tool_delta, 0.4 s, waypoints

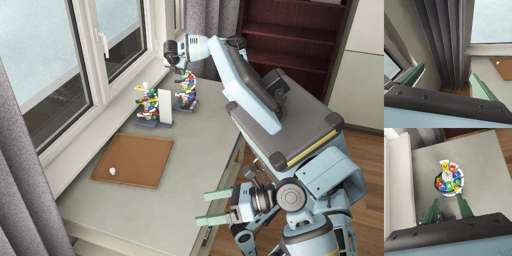R -68 866 1615, 16 85 50, 95 1 -31, 41. L 35 666 544, -94 33 8, 20 34 92, 110. Base. Camera 1140, 0 61 79, 100 0 0

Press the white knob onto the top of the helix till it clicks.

R377464427500484497500 L500500500 B500500500
